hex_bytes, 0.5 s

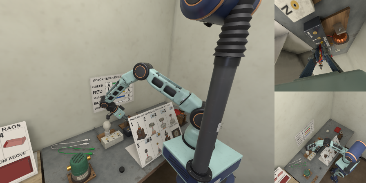R -49 557 845, 58 75 32, -49 1 87, 11. Base. Camera 671, 1 34 94, 100 -2 0

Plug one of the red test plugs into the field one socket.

82E7F9835800800800FFD800800800
